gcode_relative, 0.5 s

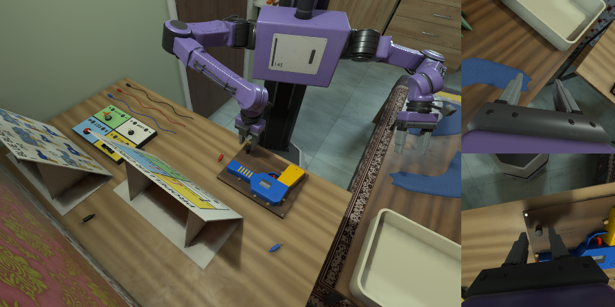R 460 -126 67, 0 0 -100, 39 92 0, 42. L 441 402 135, 61 9 -79, 15 -99 0, 61. Base. Camera 1034 -81 707, -62 -12 -78, -20 98 1

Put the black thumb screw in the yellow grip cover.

T1 G91 G1 X0.5 Y0.5 Z-12.6 A0.0 B0.0 C0.0 S27.0
